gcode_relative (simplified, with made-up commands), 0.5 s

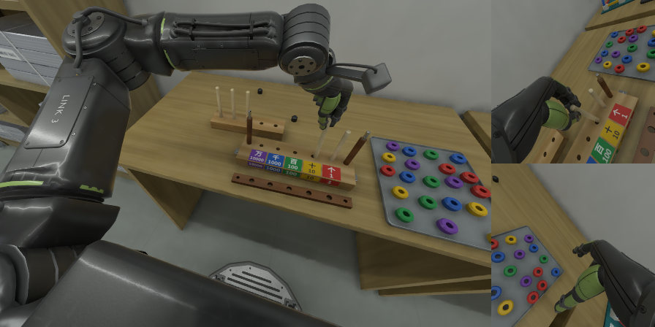R 538 -500 1014, 1 0 -100, 94 35 1, 96, tips 15 -12 123, 23 106 124, 6 106 125, -10 40 66, -21 39 60. L 475 -69 957, 5 -11 -99, -82 56 -11, 1, tips 15 -37 124, 24 -57 125, 6 -50 125, -10 -43 56, -22 -42 51. Base. Camera 95 20 1224, 60 18 -78, 29 -96 0

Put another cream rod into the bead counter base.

T1 G91 G1 X-0.3 Y-0.4 Z-0.1
T2 G91 G1 X-0.5 Y0.1 Z-16.8 A0.0 B0.0 C0.0 S0.0
T2 M100 (thumb) 1.1 -4.0 -1.8
T2 M100 (index) -0.3 1.3 -0.5
T2 M100 (middle) -0.1 1.0 -1.1
